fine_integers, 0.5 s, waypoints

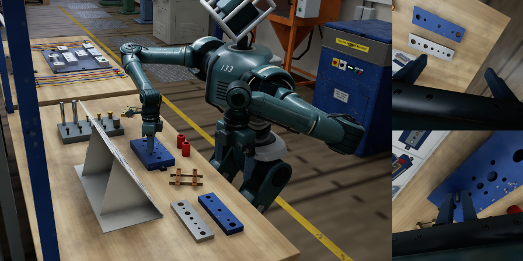R 349 -85 64, 0 0 -100, -48 -88 0, 16. L 287 401 239, 0 0 -100, -18 98 0, 110. Base. Camera 821 1221 809, -41 -80 -43, -90 44 4
34946,-8524,6393,30397,-7821,62,1629,28664,40084,23891,2812,-31265,34,11000,0,0,0

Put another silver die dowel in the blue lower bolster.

34946,-8524,8893,30280,-7946,130,2566,28702,40031,24007,2630,-31234,37,11000,8,9,-2
